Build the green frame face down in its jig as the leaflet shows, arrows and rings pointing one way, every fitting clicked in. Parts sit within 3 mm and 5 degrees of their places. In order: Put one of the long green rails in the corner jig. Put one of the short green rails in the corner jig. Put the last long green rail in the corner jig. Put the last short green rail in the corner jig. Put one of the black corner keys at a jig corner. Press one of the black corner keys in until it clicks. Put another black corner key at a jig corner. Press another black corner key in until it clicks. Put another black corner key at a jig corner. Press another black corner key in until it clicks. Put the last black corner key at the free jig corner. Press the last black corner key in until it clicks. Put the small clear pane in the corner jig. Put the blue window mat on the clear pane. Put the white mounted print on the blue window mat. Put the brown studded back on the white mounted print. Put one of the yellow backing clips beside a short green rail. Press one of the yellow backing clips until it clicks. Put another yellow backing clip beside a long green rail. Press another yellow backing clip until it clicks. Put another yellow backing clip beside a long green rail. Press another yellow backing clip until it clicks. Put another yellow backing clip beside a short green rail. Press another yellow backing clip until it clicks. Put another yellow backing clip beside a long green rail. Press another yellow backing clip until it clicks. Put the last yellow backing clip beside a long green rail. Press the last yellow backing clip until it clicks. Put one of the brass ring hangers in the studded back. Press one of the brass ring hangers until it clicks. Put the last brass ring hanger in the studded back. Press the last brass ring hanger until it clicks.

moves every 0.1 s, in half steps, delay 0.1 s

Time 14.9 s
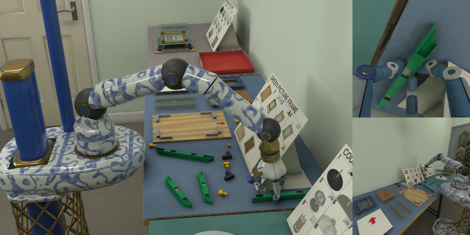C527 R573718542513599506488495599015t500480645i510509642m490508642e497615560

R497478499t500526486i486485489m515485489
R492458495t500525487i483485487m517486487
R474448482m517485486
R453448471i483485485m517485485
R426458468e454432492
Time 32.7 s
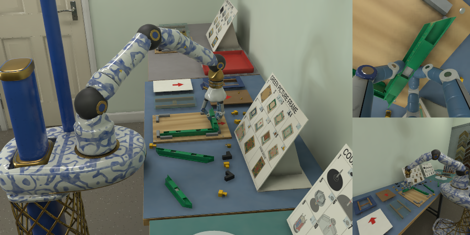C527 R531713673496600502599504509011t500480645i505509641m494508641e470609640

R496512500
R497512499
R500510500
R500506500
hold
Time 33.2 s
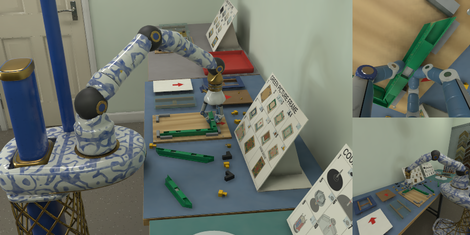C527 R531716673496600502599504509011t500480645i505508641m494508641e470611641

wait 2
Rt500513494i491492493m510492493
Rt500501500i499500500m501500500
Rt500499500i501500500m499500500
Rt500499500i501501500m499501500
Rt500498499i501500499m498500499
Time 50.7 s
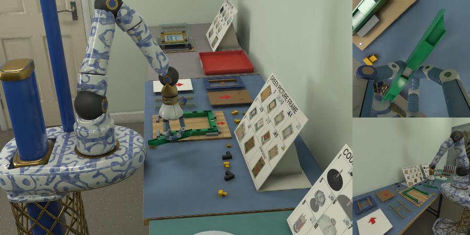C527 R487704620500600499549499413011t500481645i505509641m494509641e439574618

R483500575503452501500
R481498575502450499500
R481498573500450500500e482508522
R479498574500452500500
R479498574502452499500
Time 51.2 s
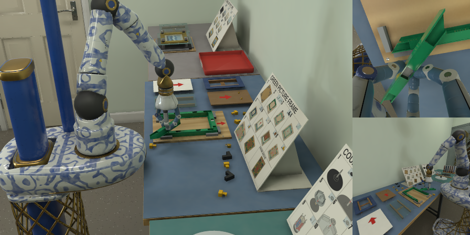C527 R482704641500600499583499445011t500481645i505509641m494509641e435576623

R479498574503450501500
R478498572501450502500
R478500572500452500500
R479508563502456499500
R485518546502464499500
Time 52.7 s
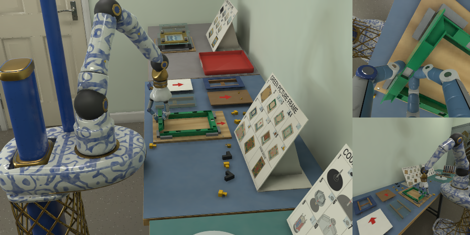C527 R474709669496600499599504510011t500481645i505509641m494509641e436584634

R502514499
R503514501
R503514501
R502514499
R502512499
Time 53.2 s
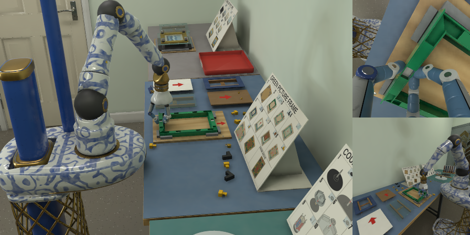C527 R475713669496600499599504510011t500481645i505509641m494509641e438586636

R502510499
R502508499
R500504500
hold
hold
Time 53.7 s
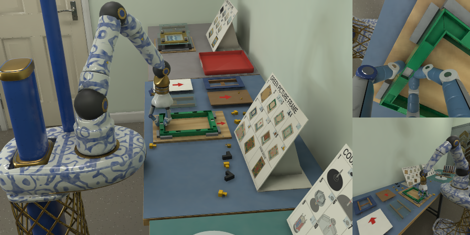C527 R475715669496600499599504510011t500481645i505509641m494509641e439587638

Rt500513494i491491493m509492493
Rt500499500i499500500m501500500
Ri501500500m499500500
Rt500499500i501501500m499501500
Rt500499500i502501500m499501500
Rt500498500i502501500m498501500
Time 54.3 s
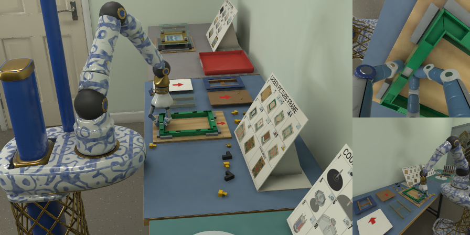C527 R475715669496600499599504510016t500478646i507510642m492510642e439587638

Rt500491500i513504502m489504502
Ri517505503m486504503
Rt500495501i514503504m487503504
Ri508502503m491502503
R500488500i504500502
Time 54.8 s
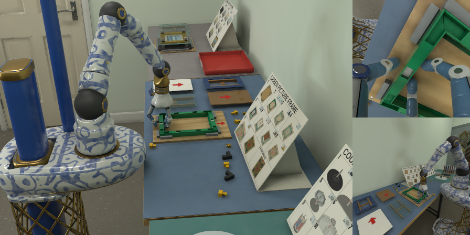C527 R475715669496600499599504510040t500470646i523515645m478514645e439587638

R501468497
R510454486m498500500e483478478
R522452466500504500500e491474469
R537464445499506498500e508474463
R552482427497506499500
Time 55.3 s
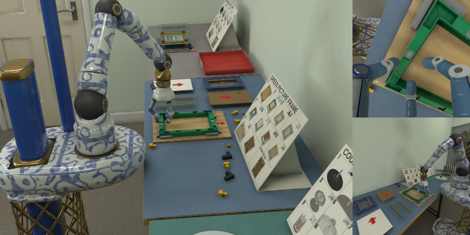C527 R479705662497600499600503508043t500470647i525515647m474515646e437581630

R559494418498506501500
R560498416500508500500
R558500414499508498500
R558500414499508498500
R559500414499508498500
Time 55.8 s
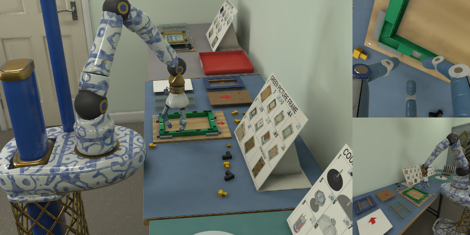C527 R494704641497600500600503502043t500470647i525515647m474515646e445579624

R559500414499508498500
R558500416499506498500
R560500416499508498500e540508481
R560498416499508498500e540510481
R558498416499508498500e542512476
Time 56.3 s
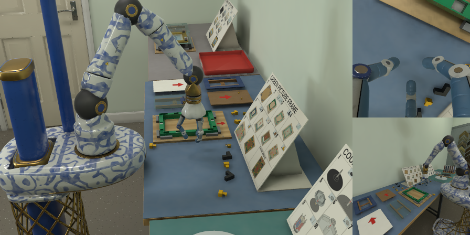C527 R510704618498600500600502494043t500470647i525515647m474515646e456579616

R558500414499508498500e544514475
R558500414499506498500
R558500416499506498500
R558498416499508498500
R558500416499508498500
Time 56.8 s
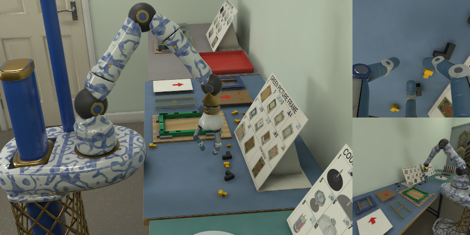C527 R526705595498600501599502488043t500470647i525515647m474515646e469583609

R556504417499508498500
R552514427499508498500
R543524439499506498500
R529532457499504498500
R515534477
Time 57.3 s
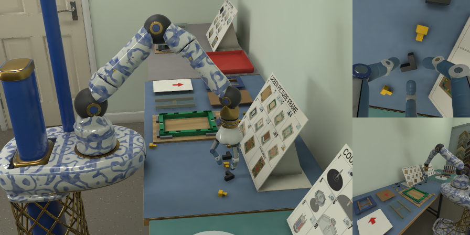C527 R540710575499600501598501481043t500470647i525515647m474515646e484593599

R507526491499502498500
hold
R500502500
hold
hold
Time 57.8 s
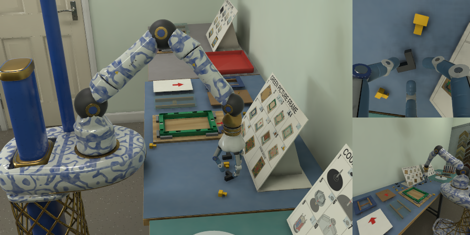C527 R541713573499600501598501480043t500470647i525515647m474515646e486595598

R500510500t500506500i495497500m504498500
R500520500499500498500
R500522500t500506500
R500518500t500501500m501500500
R500510500t500506498i492495497m507496498
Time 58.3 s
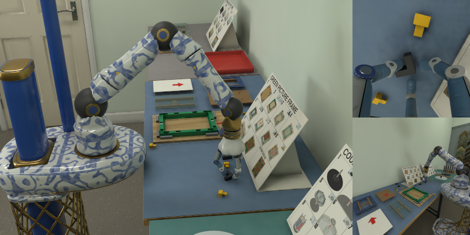C527 R541717574500600500598500480033t500476647i521512647m478513646e487597598

Rt500501500i499500500m502499500
Ri501501500
Rt500498501
Rt500502500i499499501m501499501
Rt500505500i497498500m503498500
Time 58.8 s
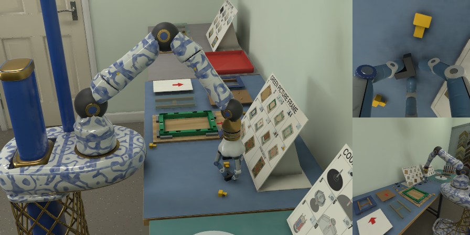C527 R541718574500600500598500480030t500478647i519511646m480512646e488597598

Rt500505500i496498500m504498500
Rt500505500i495497500m504497500
Rm504498500
Ri497498500m504498500
Rt500510495i488493493m512493493
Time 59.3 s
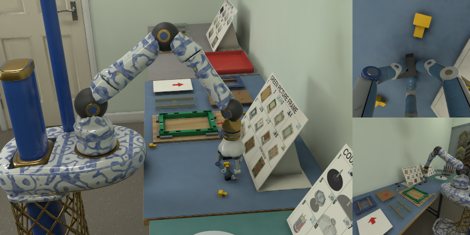C527 R541718574500600500598500480017t500484647i514508647m485509647e487597598

Rt500519489i477487484m523487484
R500496500t500520488i476486482m523486483
R498478501t500517490i479488485m521488486
R496458506500496500500t500519490i477487484m522487485
R483446523500480500500t500520488i475486481m525486482e463464516
R471444543500462500500t500521488i474485481
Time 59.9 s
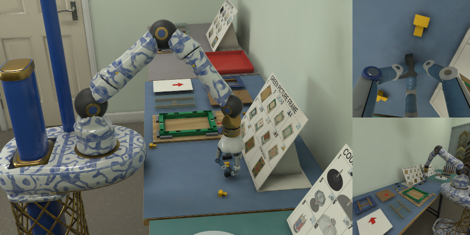C527 R541713574500600500598500481012t500487645i512507645m487507645e485594598

R459456567498448501500t500520488i475485482
R450476583499444503500i476486482
R446490591501442502500t500519489i476486483m524486483
R447498592501442502500
R444500591500442500500
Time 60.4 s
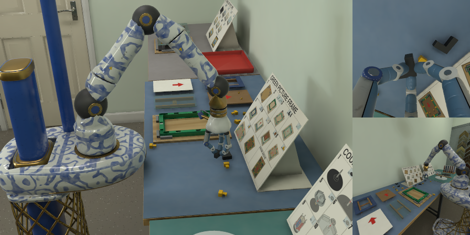C527 R529704592501600500596499527011t500488645i512507645m487507645e471583603

R445500593500442500500t500518489i477487484m523487484
R444500591501442502500
R445500591499442503500t500515491i480489487m521489487
R446500591500442500500t500516491i479488486m522488485
R445500593501442502500t500515492i480489487m521489487
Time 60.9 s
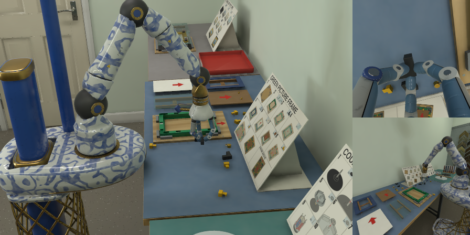C527 R513704620501600500563500577011t500488645i511506645m487507645e460578609

R445498593501442502500t500513493i483491489m518490489e474498527
R444498591500442500500t500512494i484492491m517491490
R444500591500442500500i485492491m516491490
R446500591501442502500
R447500592501442502500t500512494i485492491m515491491
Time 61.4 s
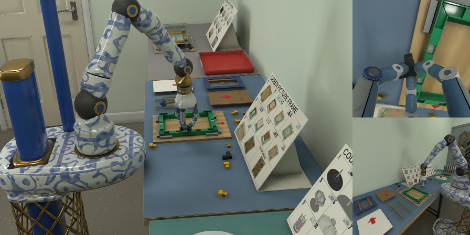C527 R498704645500600500513500599012t500487645i512507645m487507645e453578617

R444500591501444502500t500511494m515492491
R445500591502442499500i486492492m514492492
R446498591502442499500
R446498591501442502500
R448500588501444502500t500512494i485492491m515492491e487520539
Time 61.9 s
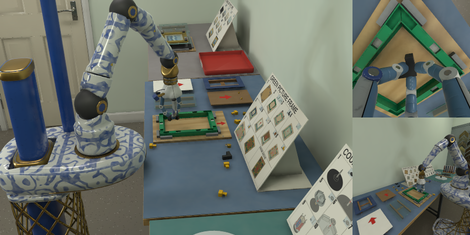C527 R483704670500600500459500591012t500487646i512507645m487507645e451582625

R455502579502452499500t500513493i484491490m516491490e488520537
R459506567502458499500t500514493i483490490m517490490e495520532
R472516545500466500500
R484522525500476500500m517491490
R493516511502488499500
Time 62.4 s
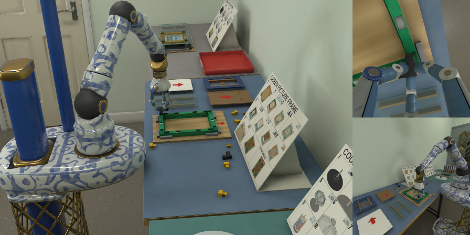C527 R473706687499600499428500569012t500487646i512507645m487507645e449587633

Rt500513493i484491490m516491490
hold
Rt500512494i485491491m515491491
R500500500501498502500
R500506500499490503500
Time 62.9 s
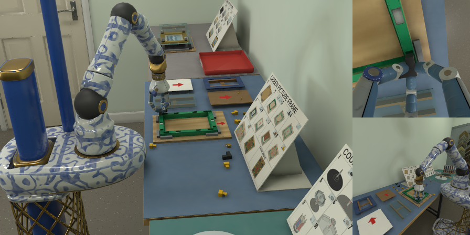C527 R472708689500600500424500565012t500487646i512507646m487507645e449588634

R501512502499484503500
R501512502501488502500
R500510500500496500500
R497508499
R498506501
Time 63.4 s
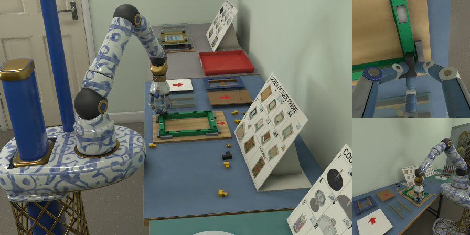C527 R472710689498600500419499558012t500487646i512507646m487507645e451590635

R500506500i486491492m515492492
hold
R500504500t500513493i484490490m517491490
hold
hold
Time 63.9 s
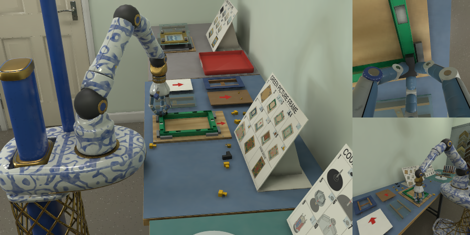C527 R472711689498600499419499559012t500487645i512508646m487508645e451590636

Rt500507496i492494495m509495495
Rt500500501i500500501m500499500
Rt500499500i501500500m499500500
Rt500498500i501501500m499501500
Rt500497500i502501500m499501500
Rt500497500m498501499
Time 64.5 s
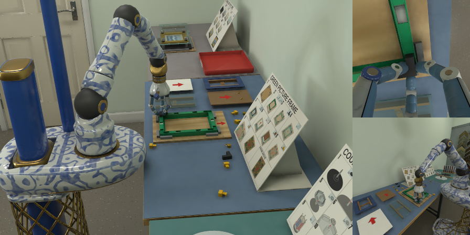C527 R472711689498600499419499559016t500486645i513509646m485509646e451590636

Rt500492501i506503500m495503500
Rt500491501
Rt500493501i504502500m497502501
Rt500498501
R500492500
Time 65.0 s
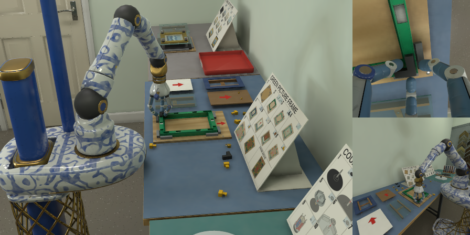C527 R472712689498600499419499558031t500476647i519512646m480511646e452590636

R500478500501500497500t500501500
R496474501
R493478503501500497500
R486488509
R478496515
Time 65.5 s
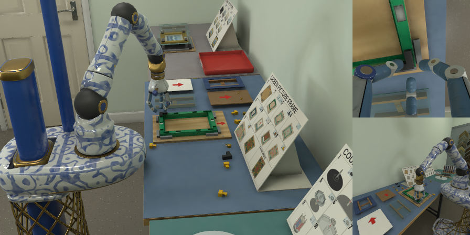C527 R471707690500600500419500558030t500477647i519512646m480512646e450588634

R478504515
R488512509
R498514501
R501514497
R501512497
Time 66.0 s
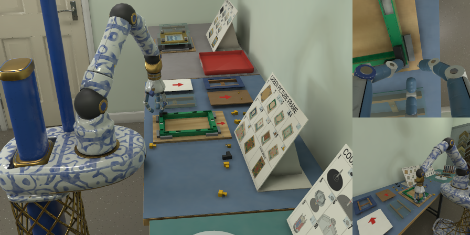C527 R468709692500600500419500559030t500477646i519512646m480512646e448589636

R502516499
R502520499
R500524500t500497502
R500528500t500495503
R498530501t500494504
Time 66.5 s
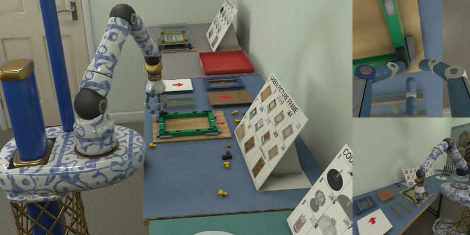C527 R468710691501600500419501559027t500482643i519512646m480512646e448589637

R498532501t500492505
Rt500491506
Rt500489507
Rt500487508
Rt500486508
R495518504t500485508
R496496501t500484508
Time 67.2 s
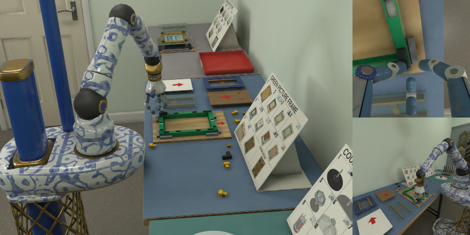C527 R469710691502600499419502559026t500483643i519512646m480512646e448590637

R508482488501504504500t500484507
R531472463501510504500
R551472442503518503500t500502499
R564486427501524502500t500509496
R570498418499526503500t500510495
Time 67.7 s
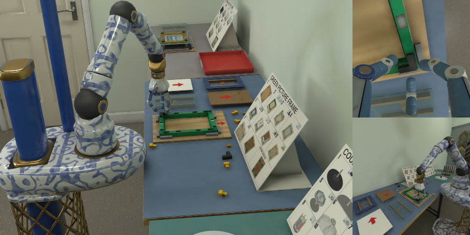C527 R474705685500600500423500564037t500467651i519512646m480512646e450585630

R571500416500526500500t500506497e521488464
R571500416500526500500e520490467
R571500416498526501500
R574502417498526501500
R574500417500526500500
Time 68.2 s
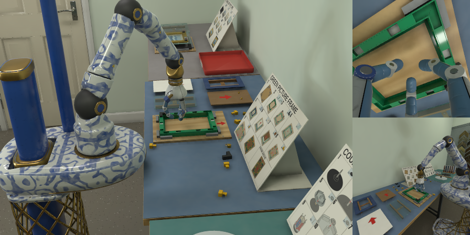C527 R495704660499600500444499583030t500477647i519512646m480512646e458581618

R572498418500528500500
R571500416500528500500
R571502416500526500500
R572500418498526501500
R573500415497526499500
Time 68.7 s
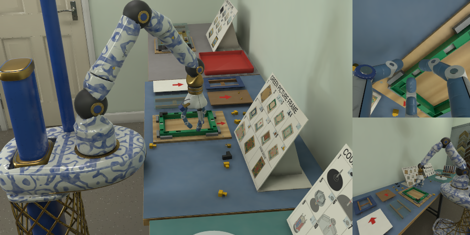C527 R513704640499600501464498593030t500477647i519512646m480512646e465582610

R572500418499526498500
R572500418500526500500e532516477
R569504416500526500500
R564512425499526498500
R553524437499522498500
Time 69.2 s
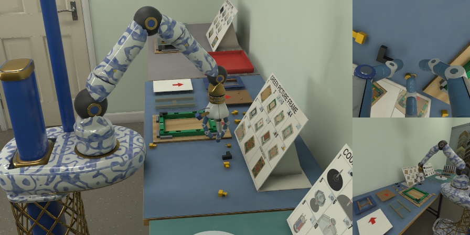C527 R534705615499600501491499600030t500477647i519512646m480512646e477587602

R539532456500518500500
R522536474500514500500
R509528490499508498500
R502514499
R500504500
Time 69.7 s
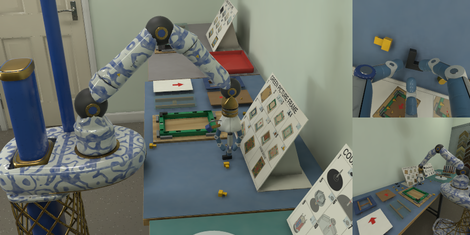C527 R542713606499600501504499600030t500477647i519512646m480512646e483593600

hold
hold
R500510500
R500522500499502498500
R500524500
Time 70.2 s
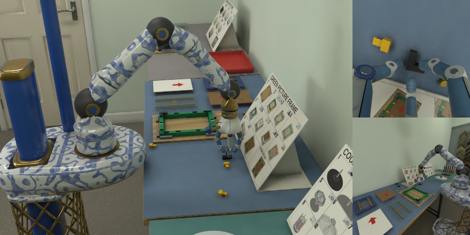C527 R542716606500600501504499600030t500477647i519512646m480512646e484594600

R500518500
hold
R500502500
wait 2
Rt500505500i497498500m504498500
hold
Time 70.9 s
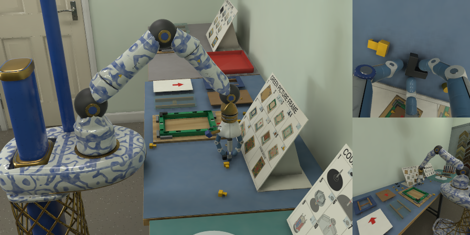C527 R542718606500600501504499600030t500477647i519512646m480512646e485595600

Rt500505500i497498500m504498500
Rt500505500i497498500m504498500
Ri497498500m504498500
Rt500501500i499499500m501499500
Rt500508496i491494495m509494495
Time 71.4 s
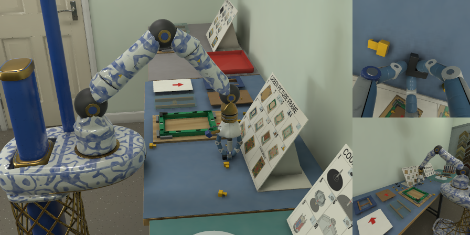C527 R542718606500600501504499600018t500484647i515509646m485509647e485595600

Rt500514492i483490489m518490489
R498488501t500512494i485491492m515491491
R496466501t500514493i483490490m517490489
R484448508500512500500t500516492i480489488m520489487
R465440522500534500500t500517491i479488486m521488486
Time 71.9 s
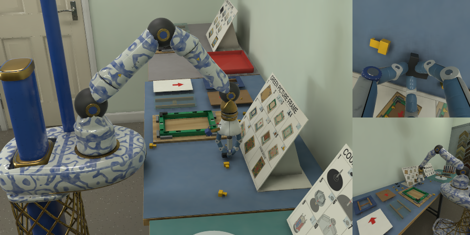C527 R541715606500600501504499600012t500486645i513507645m488507645e483593600

R441448537500552500500t500518490i478487485m522487485
R422466548500560500500t500519489i477486483m523486483
R411484555501564502500m524486483
R408496558501566502500i477486484m523486484e437474543
R407500558501566502500t500518489i478487484m523487484
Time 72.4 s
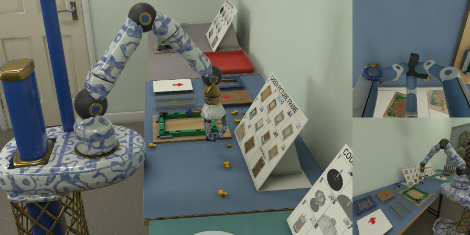C527 R525703617501600500549499587011t500487645i512507645m488507645e467582607

R407500558501566502500
R407500558501566504500t500517490i478487485m522488485
R407500558501566504500
R407500559501566502500
R408500558501564502500
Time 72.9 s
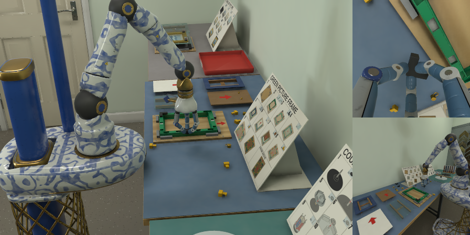C527 R499703633500600500591500542012t500487645i512508645m488507645e450577616

R415502553501560502500
R425504545501554502500
R444510534501542502500e463504522
R463520522501532502500
R482520513501522502500
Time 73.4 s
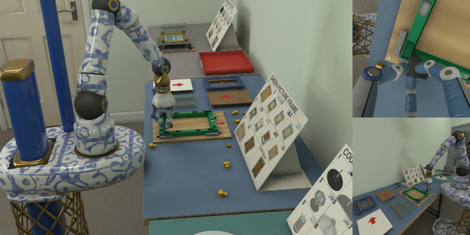C527 R478704646500600500600500491012t500487645i512508645m488507645e436576622

R493510505
Rt500515492i481488488m520490488
Rt500511494i485490491m515492491
hold
R500504500
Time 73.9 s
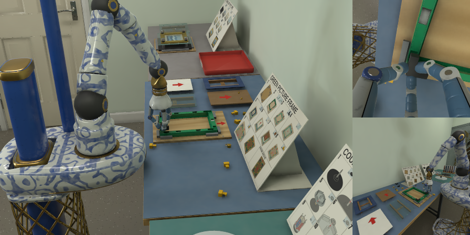C527 R476707647500600500598500481012t500487645i513508645m488507645e435577625

R500510496501502502500t500512494
R500512496
R501510497
R500508500
R500508500
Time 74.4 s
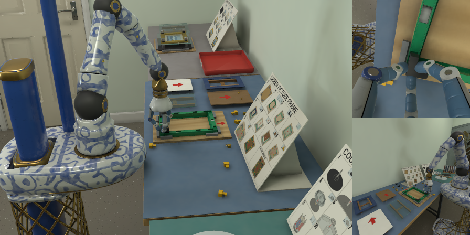C527 R476710647499600500598501480012t500486646i513507645m488507645e437578626

R500506500
R500504500
hold
R500502500t500513493i484490490m516492491
Rt500515492i481489488m519491489
Rt500517491i479487486m521490487
Rt500518490i478487485m522489486
Rt500509496i488493494m512494494
Rt500499500i500499500m500500501
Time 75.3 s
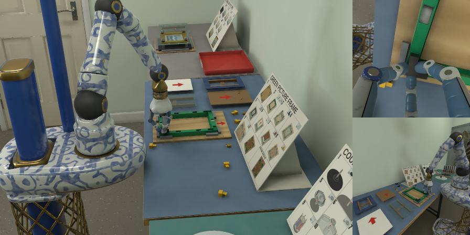C527 R476711647499600500598501481012t500487645i513507645m488507645e438579627

Rt500499500i501500500m499500500
Rt500499500i501501500m498501500
Rt500499500i502501500
Rt500498499i503502500m498502499
Rt500494500i506504501m495504500
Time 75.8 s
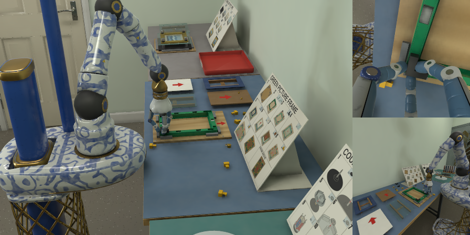C527 R476711647499600500598501481016t500484646i514508645m486508646e438579627

Rt500494500i508505502m495504501
Ri508505502
Ri503502501m498501501
R499492498i500500501
R499480498499502498500i498499500
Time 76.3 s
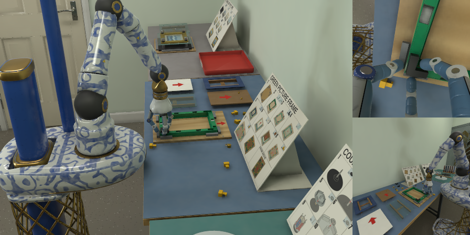C527 R476711647499600500598501480031t500477646i522513646m481511646e438579627

R499474496t500500501
R494478496
R489488489
R485498482
R485504484
